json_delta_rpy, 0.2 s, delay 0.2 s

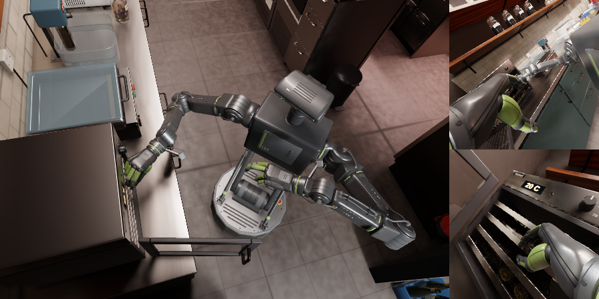R 511 -406 1061, 75 -6 -65, 65 -4 76, 14, tips 15 32 124, 24 62 125, 6 60 124, -10 40 66, -21 39 59. L 282 -11 1174, 4 -50 -87, -8 86 -50, 90, tips 15 5 124, 24 -99 126, 7 -99 125, -10 -40 66, -21 -39 60. Camera 731 -9 2071, -46 -16 -87, -49 87 10

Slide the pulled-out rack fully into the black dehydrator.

{"right": {"position": {"x": -6.3, "y": 7.6, "z": 1.7}, "grip": 0.07, "thumb": {"thumb_x": 0.0, "thumb_y": 3.8, "thumb_z": 0.0}, "index": {"index_x": -0.3, "index_y": -4.7, "index_z": -0.1}, "middle": {"middle_x": 0.2, "middle_y": -7.6, "middle_z": -1.3}}, "left": {"position": {"x": 0.3, "y": -0.8, "z": -0.1}}}
